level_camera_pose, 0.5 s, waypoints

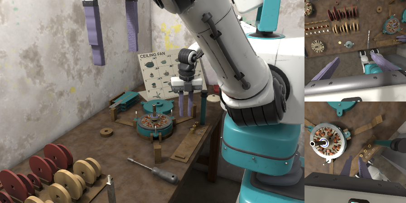R 133 514 1001, -1 100 1, 100 1 4, 25. L -85 134 581, 0 100 0, 46 0 89, 128. Base. Camera 626, -1 41 91, 100 3 0
R533628500499600501600501504025 L479533395500600500546500589128 B500500500

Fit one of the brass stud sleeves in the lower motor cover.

R543639498499600501600501504025
